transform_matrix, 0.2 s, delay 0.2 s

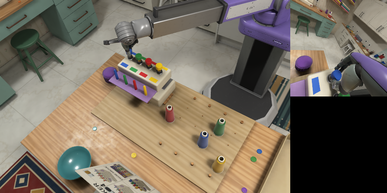R 711 -407 256, 1 0 -100, -72 -70 0, 26, tips 14 25 122, 24 67 123, 7 67 124, -8 28 68, -17 30 59. Base. Camera 1230 266 1037, -37 -45 -81, -65 75 -11
matrix: 0.696 -0.718 0.011 0.711 -0.718 -0.696 -0.005 -0.407 0.011 -0.005 -1.000 0.256; gripper: 0.026; thumb: 0.014 0.025 0.122; index: 0.024 0.067 0.123; middle: 0.007 0.067 0.124; ring: -0.008 0.028 0.068; little: -0.017 0.030 0.059
base: 0.000 0.000 0.000

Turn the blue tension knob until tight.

matrix: 0.883 -0.469 0.003 0.711 -0.469 -0.883 0.002 -0.407 0.002 -0.004 -1.000 0.256; gripper: 0.035; thumb: 0.015 0.020 0.121; index: 0.024 0.073 0.123; middle: 0.007 0.073 0.123; ring: -0.008 0.029 0.069; little: -0.017 0.029 0.061
